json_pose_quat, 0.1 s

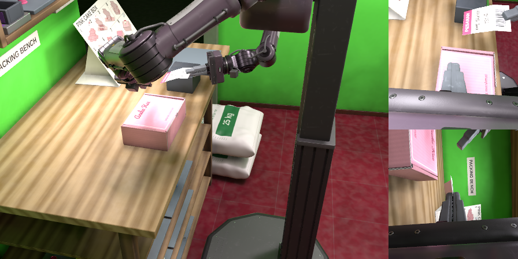R 343 -167 979, 90 42 -10, 10 3 99, 0. L 463 -16 995, 1 -70 -71, -100 -2 0, 0. Base. Camera -35 1183 1710, 21 -79 -57, -97 -25 -2
{"right": {"position": [0.343, -0.167, 0.979], "rotation": [0.359, 0.403, 0.623, 0.566], "gripper": 0.000}, "left": {"position": [0.463, -0.016, 0.995], "rotation": [0.268, 0.659, -0.649, 0.270], "gripper": 0.000}, "base": [0.000, 0.000, 0.000]}

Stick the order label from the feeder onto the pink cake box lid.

{"right": {"position": [0.353, -0.121, 0.979], "rotation": [0.358, 0.403, 0.624, 0.566]}}
